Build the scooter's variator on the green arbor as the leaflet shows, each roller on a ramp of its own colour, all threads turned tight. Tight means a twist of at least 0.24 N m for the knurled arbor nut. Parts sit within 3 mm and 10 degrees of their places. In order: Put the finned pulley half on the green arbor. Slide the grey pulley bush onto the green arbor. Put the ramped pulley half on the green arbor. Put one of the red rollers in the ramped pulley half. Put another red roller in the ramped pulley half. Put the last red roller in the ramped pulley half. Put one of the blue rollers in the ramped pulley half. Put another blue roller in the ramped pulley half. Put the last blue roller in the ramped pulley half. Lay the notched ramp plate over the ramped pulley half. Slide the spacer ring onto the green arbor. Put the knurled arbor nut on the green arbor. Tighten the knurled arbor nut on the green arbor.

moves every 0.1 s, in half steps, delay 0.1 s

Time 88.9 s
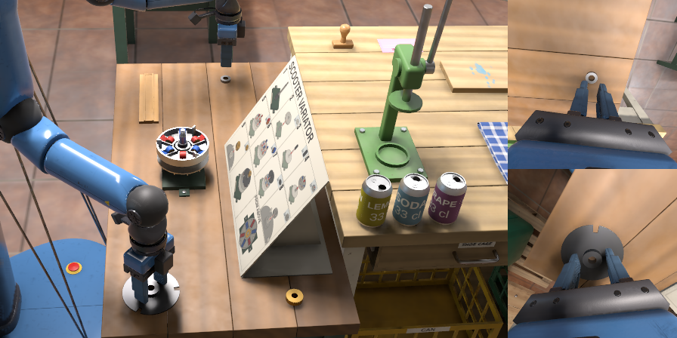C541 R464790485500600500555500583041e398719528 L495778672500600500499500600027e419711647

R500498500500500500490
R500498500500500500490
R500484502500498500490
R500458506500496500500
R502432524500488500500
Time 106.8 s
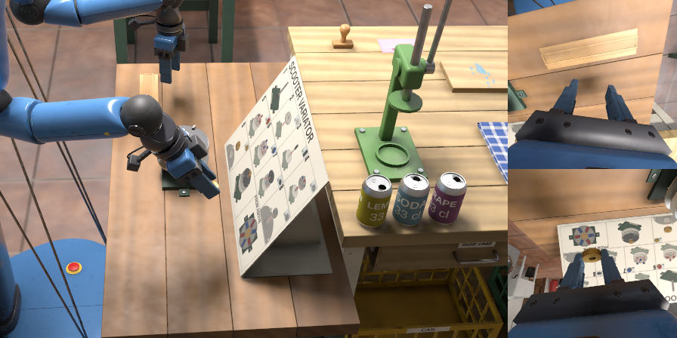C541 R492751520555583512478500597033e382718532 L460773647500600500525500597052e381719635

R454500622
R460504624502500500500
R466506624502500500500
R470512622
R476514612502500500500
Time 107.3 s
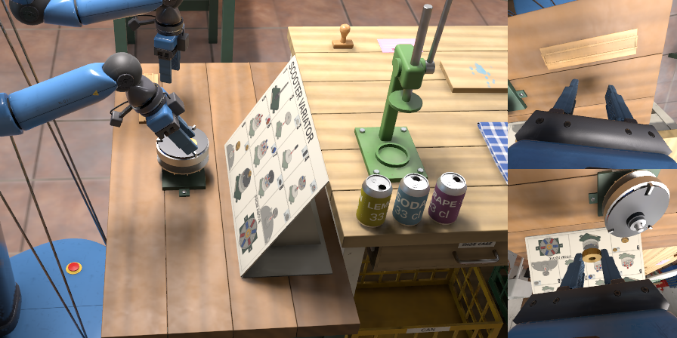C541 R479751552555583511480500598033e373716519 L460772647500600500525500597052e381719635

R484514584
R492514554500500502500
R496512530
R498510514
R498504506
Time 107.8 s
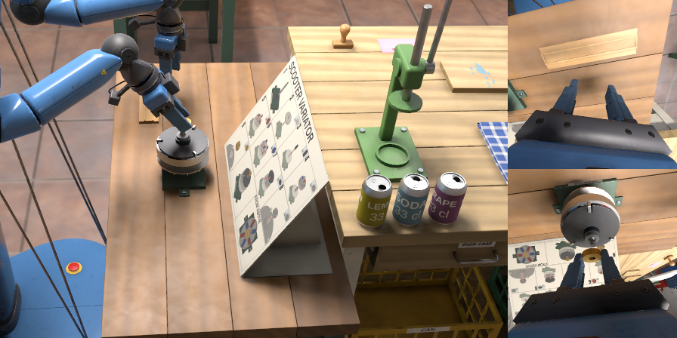C541 R475755575555583511481500598033e382717517 L460773647500600500525500597052e381719635

hold
R500500500 L500500500
hold
hold
R500500500
R500506500
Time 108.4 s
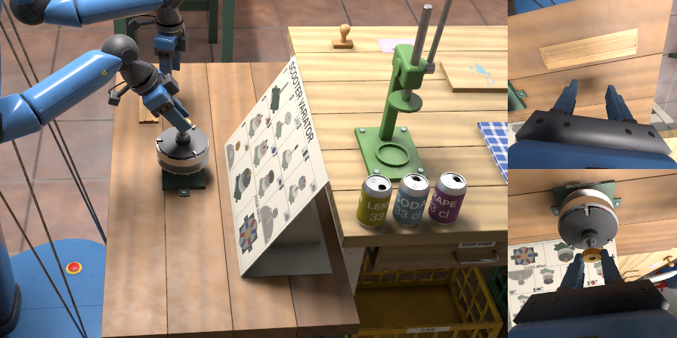C541 R474756576555583511480500598033e383718517 L460773647500600500525500597052e381719635

R500514500
R500516500
R500514500
hold
R502502500
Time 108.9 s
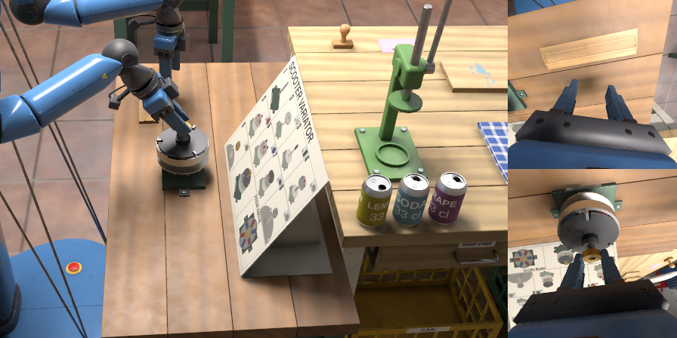C541 R474759576555583511480500598033e383717517 L460773647500600500525500597052e381719635

hold
hold
hold
R500500500
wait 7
R500500500500500500510
hold
hold
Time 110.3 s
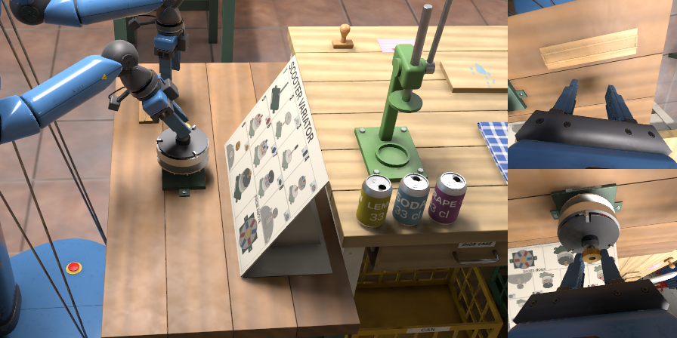C541 R474759576555583511480500598033e382717517 L460773647500600500525500597052e381719635

hold
hold
hold
R500500500500496502500
R502502502496478514500
R502504502490458528500
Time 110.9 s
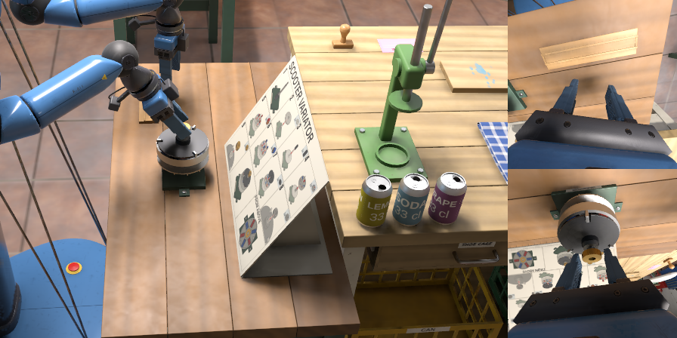C541 R474759576554583512479500598043e382717517 L460773647500600500525500597052e381719635

R502506504480438542500
R500506504472422548500
R496506502466410542500
R492504496462402532500
R492502494468394518500
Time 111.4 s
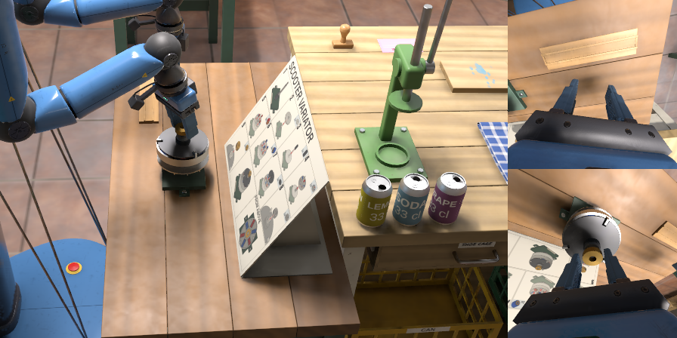C541 R474761577513598513426501567043e398719530 L460773647500600500525500597052e381719635

R494500496480390508500
R494500496490388502500
R498500498498388500500
R500500500500386500500
R502500500500386500500
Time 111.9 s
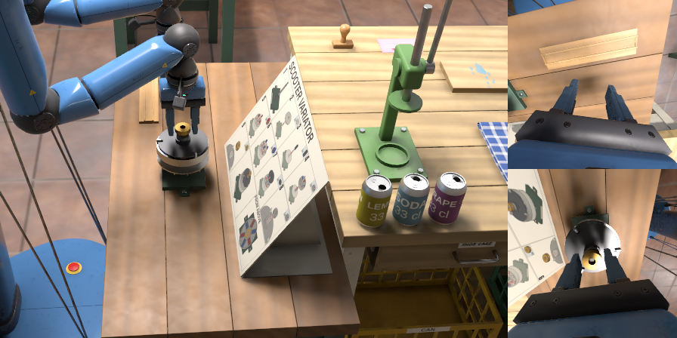C541 R473761576500600500402500480043e406719535 L460773647500600500525500597052e381719635

R500500500500386500500
R500500500500386500500
R500498500500390500500
R500498500500394500500
R498500500500414500500
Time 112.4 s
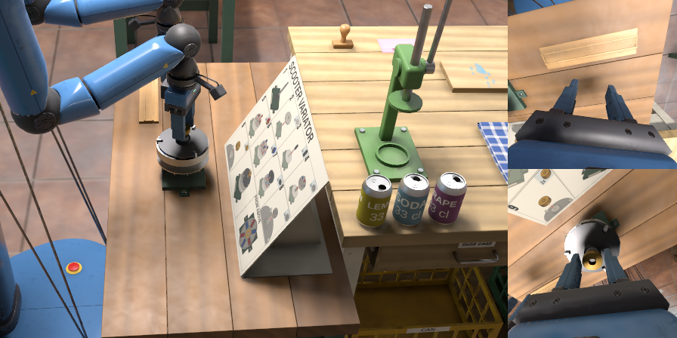C541 R473761576500600500481500402043e406718535 L460773647500600500525500597052e381719635

R498500500500442500500
R500500500500470500500
hold
hold
hold
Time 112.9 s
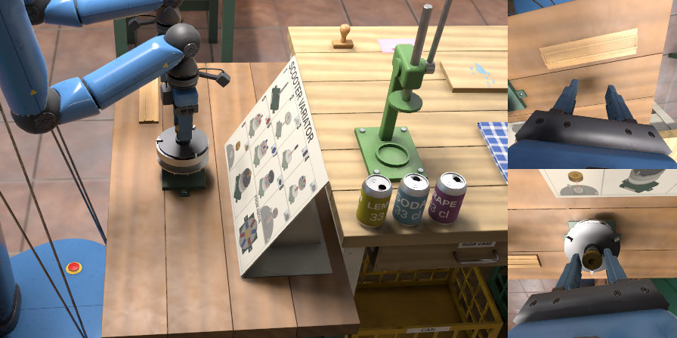C541 R473761576500600500528500404043e406718535 L460773647500600500525500597052e381719635

R500498500502500500460
R500498500500500500460
R500500500500500500460
R500500500500500500463
hold
hold
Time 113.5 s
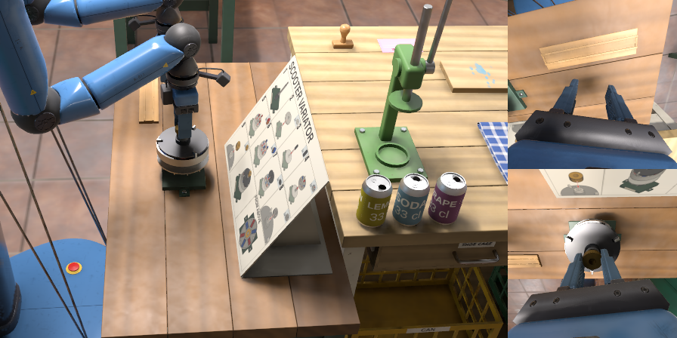C541 R473761576500600500528500404032e406718535 L460773647500600500525500597052e381719635

R500500500500514500500
R498502500500540498500
R498502500500570498500
R498502500500596500500
R496502500502610502500
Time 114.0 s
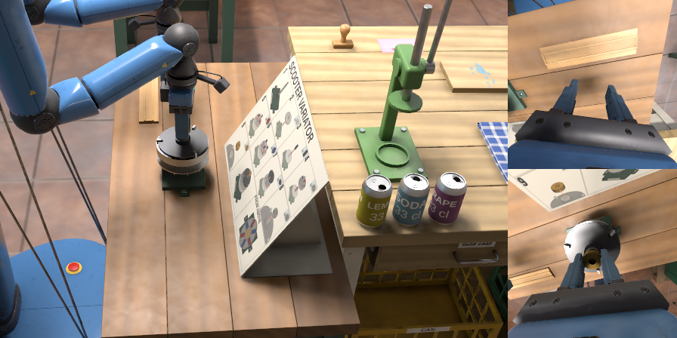C541 R473761576501600500490500401032e406719535 L460773647500600500525500597052e381719635

R496502500502616500500
R496502500500616500500
R496502500500616500500
R498502500502616500500
R498502500502618500500
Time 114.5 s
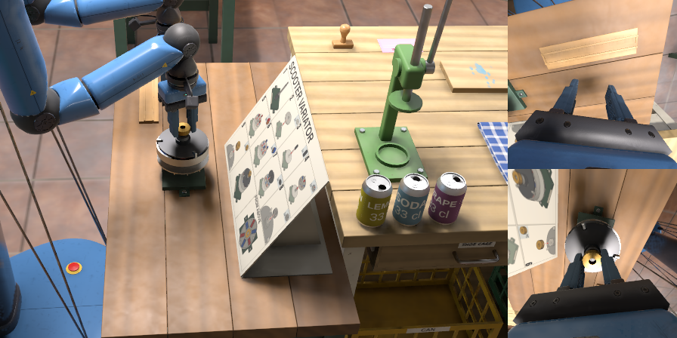C541 R473761576500600500407500463032e406719535 L460773647500600500525500597052e381719635

R498502500500618500500
R498502500500616500500
R498502500500616500500
R498502500500616500500
R498502500500616500500
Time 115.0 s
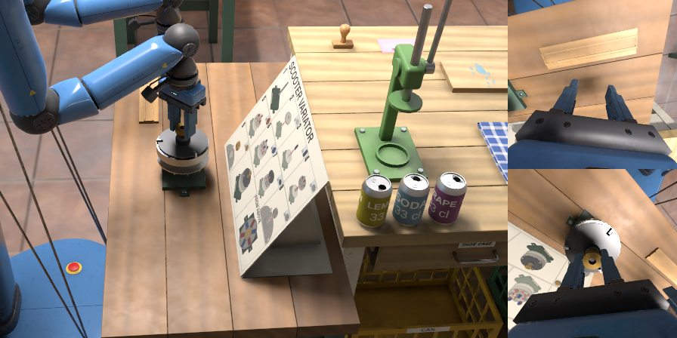C541 R473761576500600500425500566032e406719535 L460773647500600500525500597052e381719635

R498502500500616500500
R498502500502616500500
R498502500502616500500
R498502500500614500500
R498502500502614500500
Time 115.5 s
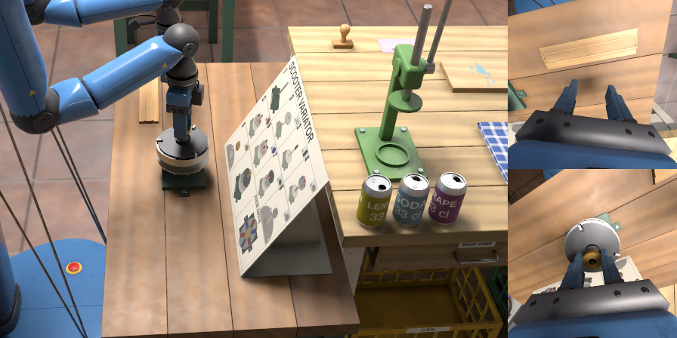C541 R473761576500600500525500597032e406719535 L460773647500600500525500597052e381719635

R498502500502616500500
R498502500502616500500
R498502500502616500500
R498502500500616500500
R498502500500616500500
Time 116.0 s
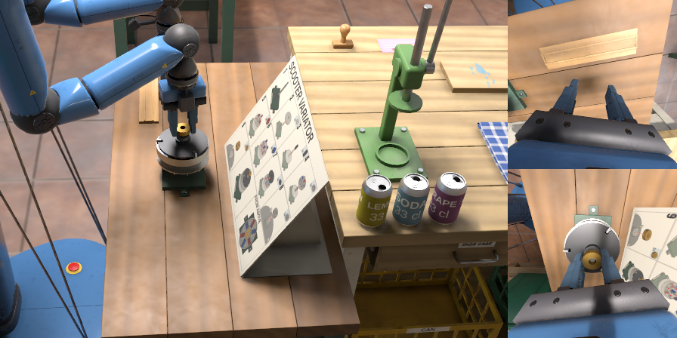C541 R473761576500600500597500522032e406719535 L460773647500600500525500597052e381719635

R498502500500616500500
R498502500500606500500
R498502500500590500500
R498502500500562500500
R496502500500530500500
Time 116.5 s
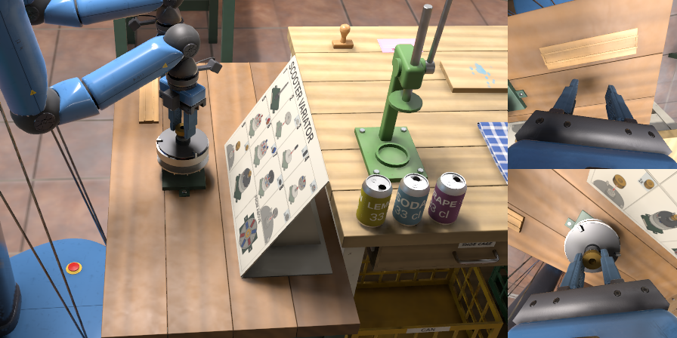C541 R473761576500600500575500433032e406719535 L460773647500600500525500597052e381719635

hold
hold
R500500500500500500500
hold
hold
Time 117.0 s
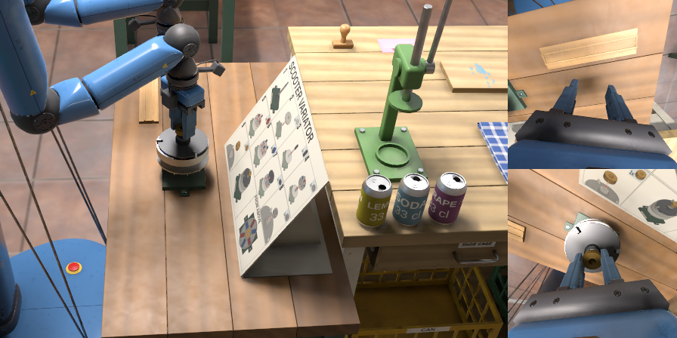C541 R473761576500600500569500427032e406719535 L460773647500600500525500597052e381719635

hold
R498500500500500500510
R498500500500500500509
hold
hold
R500498500500498500500
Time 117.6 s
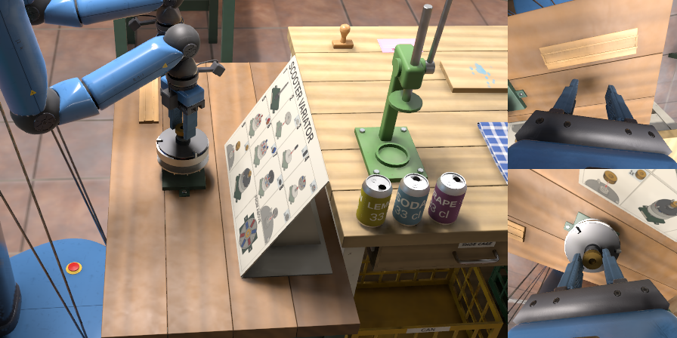C541 R473761576500600500569500427042e406719535 L460773647500600500525500597052e381719635

R500500500500478500500
R500502500500452500500
R498502500500426500500
R498500500500404500500
R500498500500394500500
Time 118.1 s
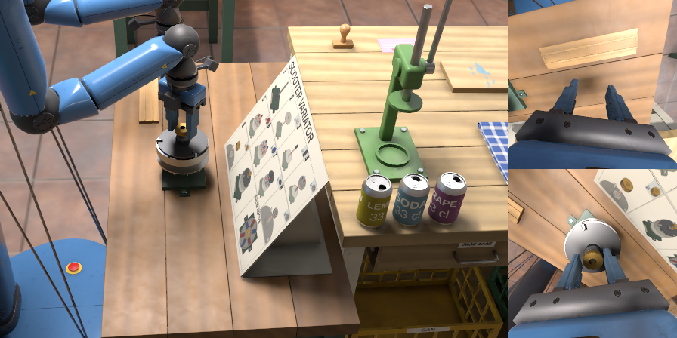C541 R473762576500600500585500447041e406719535 L460773647500600500525500597052e381719635

R500498500500392500500
R500498500500392500500
R500500500500392500500
R500500500500392500500
R500500500500392500500
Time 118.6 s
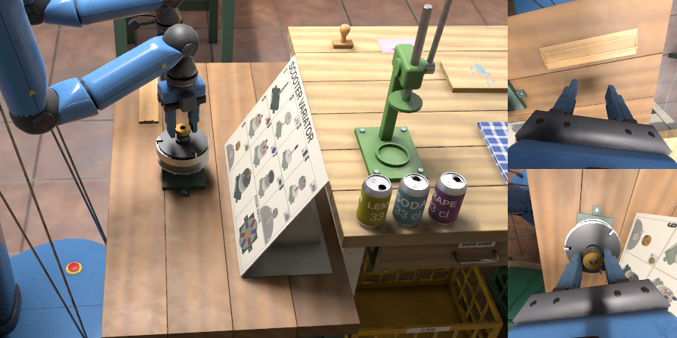C541 R473762576500600500586500552041e406719535 L460773647500600500525500597052e381719635

R500500500500392500500
R500500500500392500500
R500498500500392500500
R500498500500392500500
R500498500500390500500
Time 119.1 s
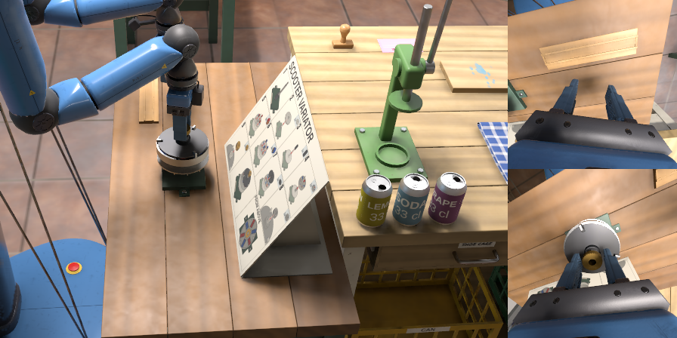C541 R473762576500600500510499599041e406719535 L460773647500600500525500597052e381719635

R500500498500392500500
R500500498500392500500
R498500500498392500500
R500500500500392498500
R500500500500392498500
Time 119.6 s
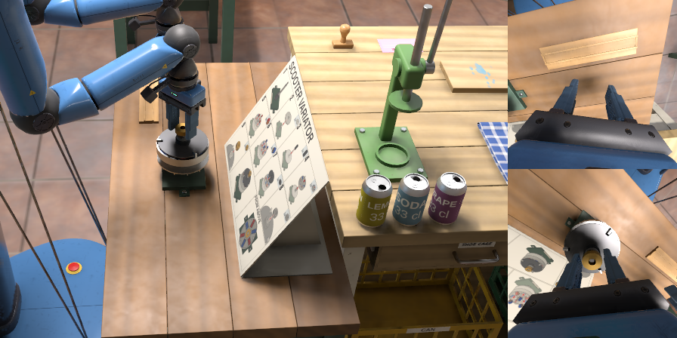C541 R473761576500600500414500551041e406719535 L460773647500600500525500597052e381719635

R500498500500390500500
R500498500500392500500
R500500500500392500500
R498500500500392500500
R500498500500392500500
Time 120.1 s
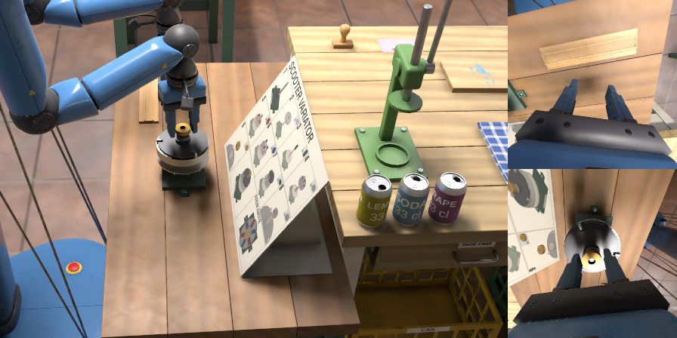C541 R473761576500600501407500462041e406719535 L460773647500600500525500597052e381719635

R500498500500392498500
R500500500500392498500
R500500500500392500500
R500500500500404500500
R500500500500422500500
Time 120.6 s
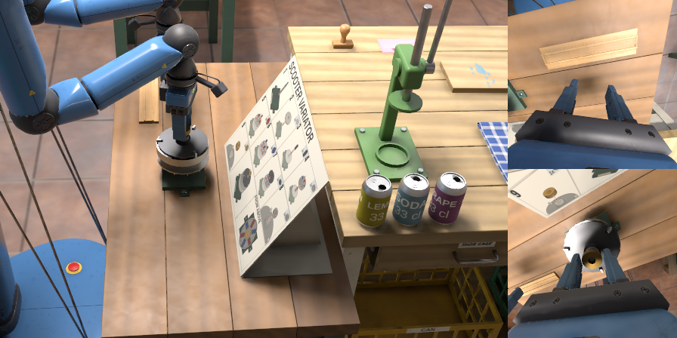C541 R473761576500600500495500400041e406719535 L460773647500600500525500597052e381719635

R500500500500452500500
R500498500500482500500
hold
hold
R500500500500500500460
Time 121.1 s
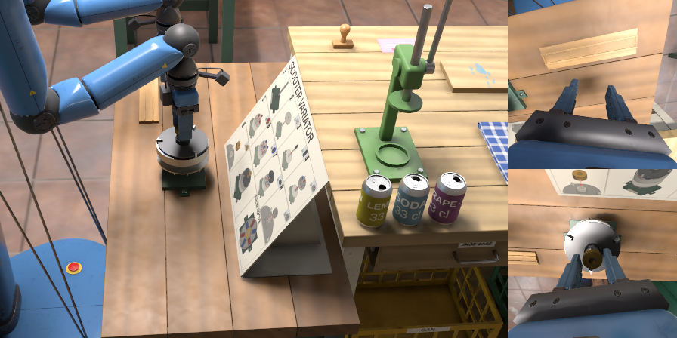C541 R473761576500600500533500406041e406719535 L460773647500600500525500597052e381719635

hold
hold
hold
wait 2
R498500500500502500500
R498500500500520500500
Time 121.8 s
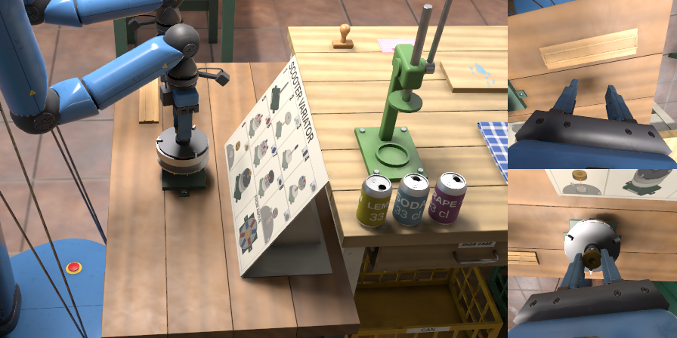C541 R473761576500600500533500406032e406719535 L460773647500600500525500597052e381719635

R498500500500546500500
R498500500500574500500
R498500500500594500500
R498500500500604500500
R498500500500608500500
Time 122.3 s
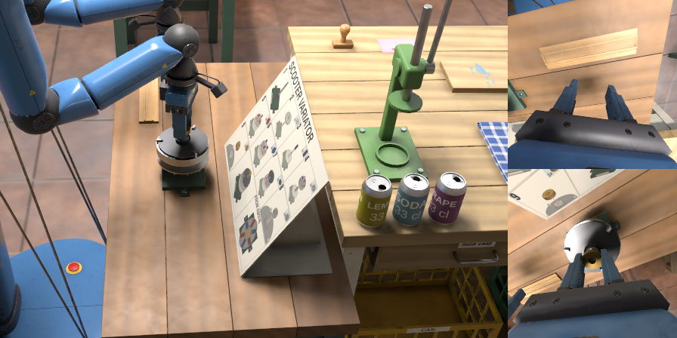C541 R473761576500600500472500404032e406719535 L460773647500600500525500597052e381719635

R498500500500610500500
R498500500500608500500
R498500500500608500500
R498500498500608500500
R498500498500608500500
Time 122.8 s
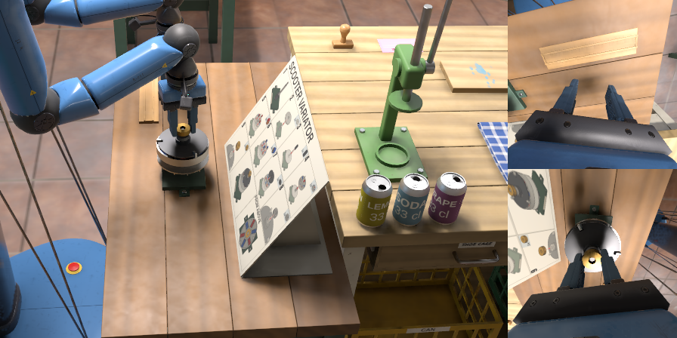C541 R473761576500600500403500475032e406719535 L460773647500600500525500597052e381719635

R498500498500608500500
R496500498500610500500
R496500498500608500500
R496500498500608500500
R496500498500608500500
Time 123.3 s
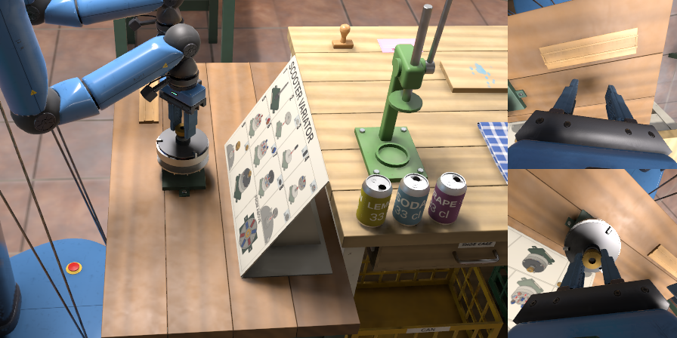C541 R473762576500600500428500570032e406719535 L460773647500600500525500597052e381719635

R496500500500608500500
R496500500500608500500
R496500500500608500500
R496500500500608500500
R496500500500608500500
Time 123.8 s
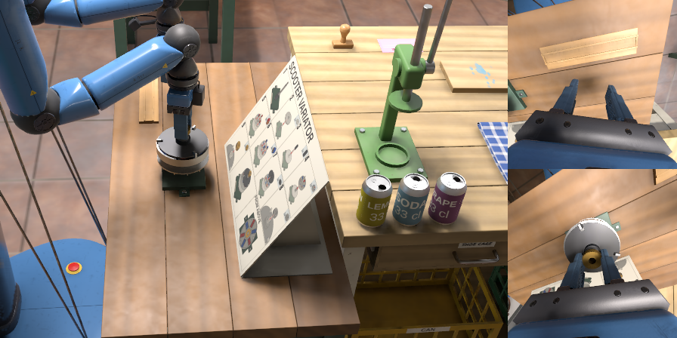C541 R473762576500600500523500597032e406719535 L460773647500600500525500597052e381719635

R496500500502608500500
R496500500502608500500
R496500500500608500500
R496500502502608500500
R496500502502610500500
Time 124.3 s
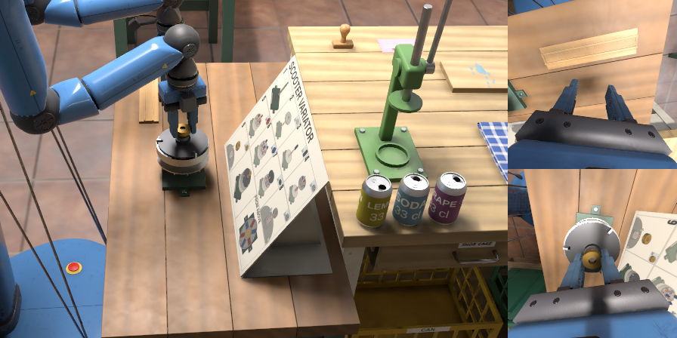C541 R473762575500600500595500531032e406719535 L460773647500600500525500597052e381719635

R496500502500608500500
R496500502500608500500
R496500502502596500500
R498500502502576500500
R498500502500548500500
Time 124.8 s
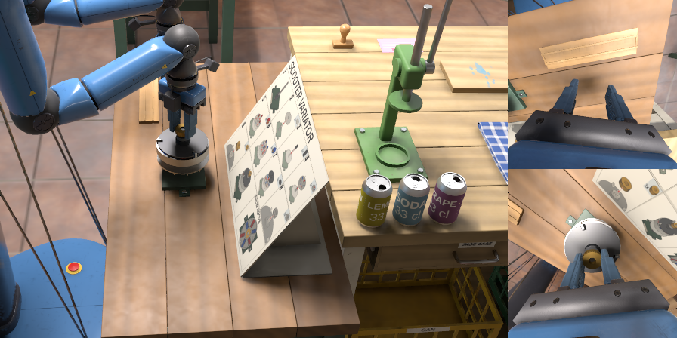C541 R473762575500600500580500440032e406719535 L460773647500600500525500597052e381719635

hold
hold
R498500502500500500510
R498500502500500500509
hold
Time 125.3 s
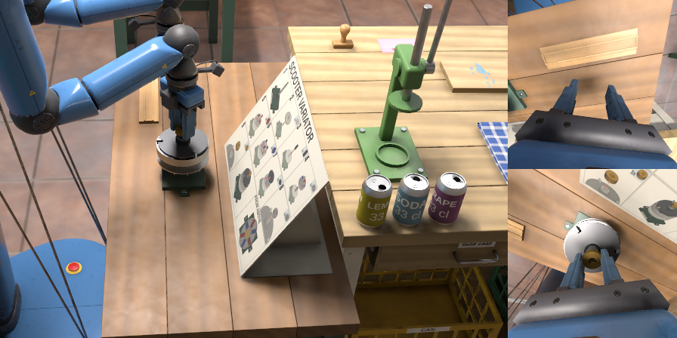C541 R473762576500600500570500428032e406719535 L460773647500600500525500597052e381719635

hold
hold
hold
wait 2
R500498500500498500500
R500498498500480500500
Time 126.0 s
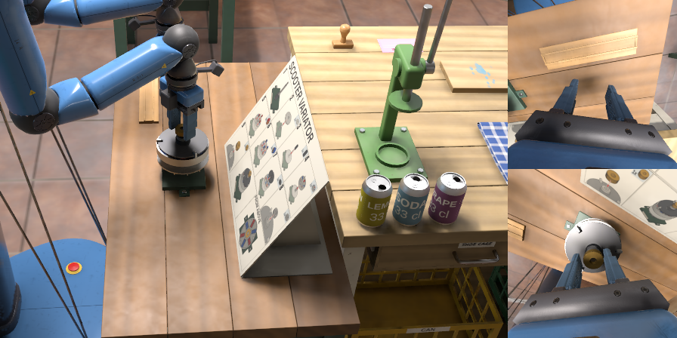C541 R473762576500600500570500429041e406719535 L460773647500600500525500597052e381719635

R500500498500454500500
R500500500500426500500
R500500500500404500500
R500498500500394500500
R500498500500392500500
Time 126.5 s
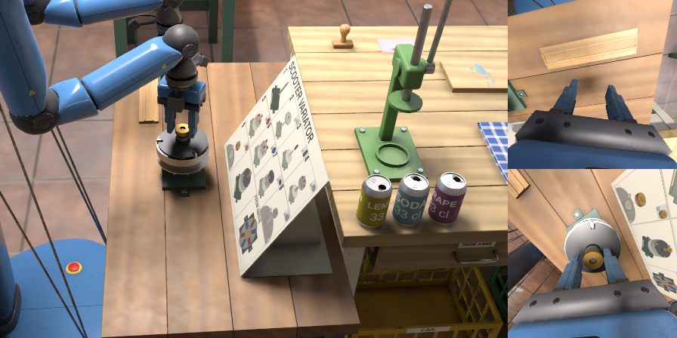C541 R473762576500600500599500483041e406719535 L460773647500600500525500597052e381719635

R500500500500392500500
R500500500500392500500
R500500500500392500500
R500500500500392500500
R500500500500392500500
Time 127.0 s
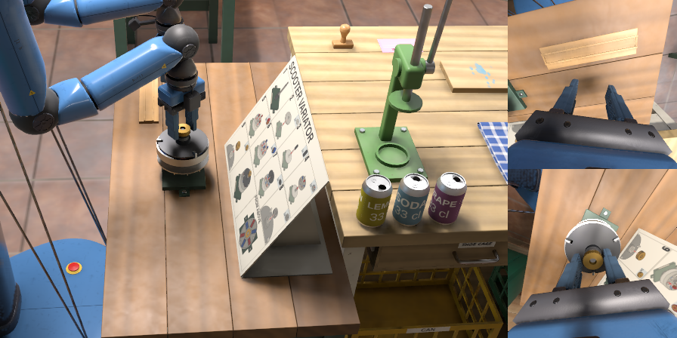C541 R473762576500600500565500576041e406719535 L460773647500600500525500597052e381719635

R498500500500392500500
R498498500500392500500
R500498500500392500500
R500500500498392500500
R500500500498392500500
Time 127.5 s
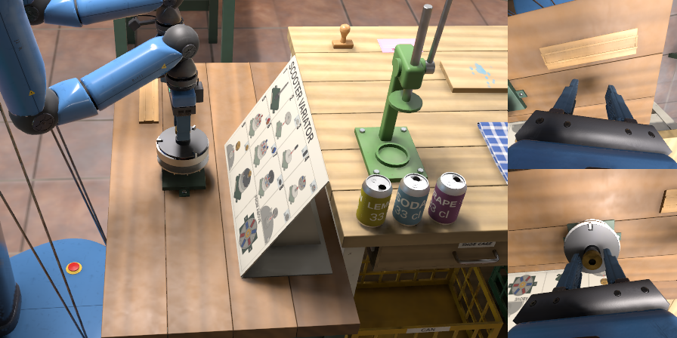C541 R473762576500600501479499598041e406719534 L460773647500600500525500597052e381719635

R500500500500392500500
R500500500500392500500
R500500500500392500500
R500498500500392500500
R500498500500392500500
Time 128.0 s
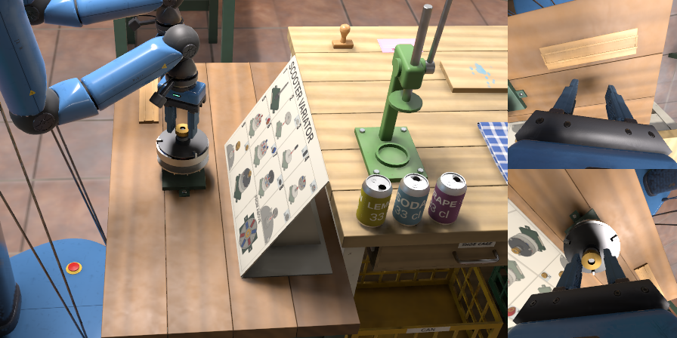C541 R473762576500600500403500523041e406719535 L460773647500600500525500597052e381719635

R500500500500392500500
R500500500500392500500
R500500500500392500500
R500500500500392500500
R500500500500392500500
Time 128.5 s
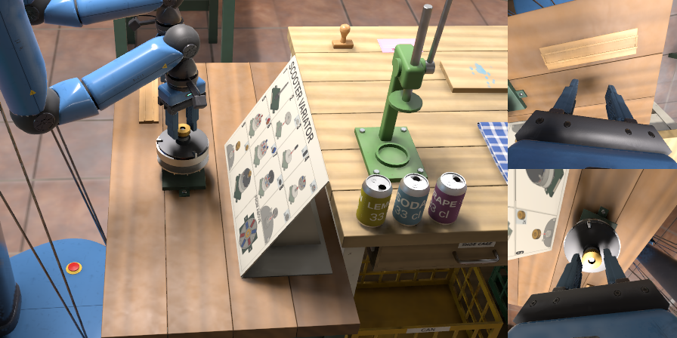C541 R473762576500600500430500428041e406719535 L460773647500600500525500597052e381719635

R500498500500392500500
R498498500500392500500
R498500500500404500500
R500500500500422500500
R500500500502452500500
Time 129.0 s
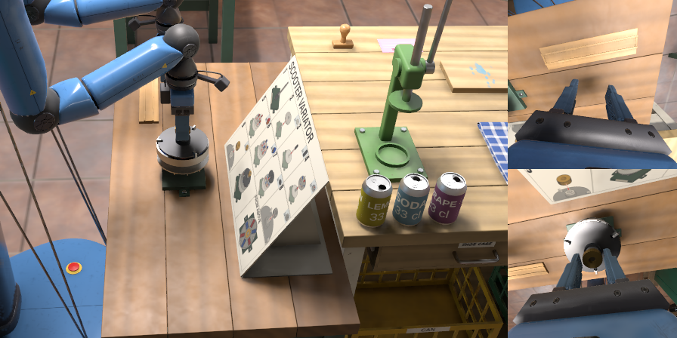C541 R473762576500600500519500402041e406719535 L460773647500600500525500597052e381719635

hold
R500500500500498500500
hold
R500500500500500500460
hold
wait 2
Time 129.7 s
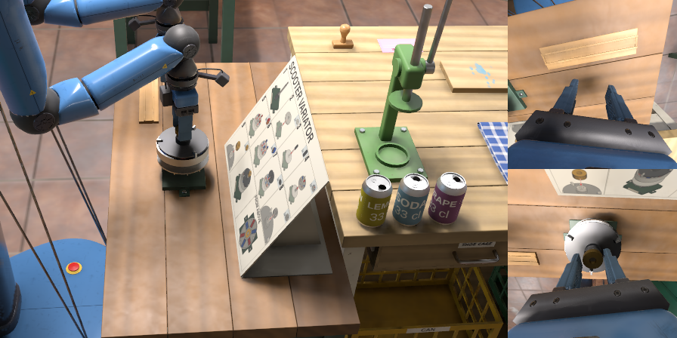C541 R473762576500600500533500405041e406719535 L460773647500600500525500597052e381719635

hold
hold
hold
R498498500500520500500
R500498500500546500500
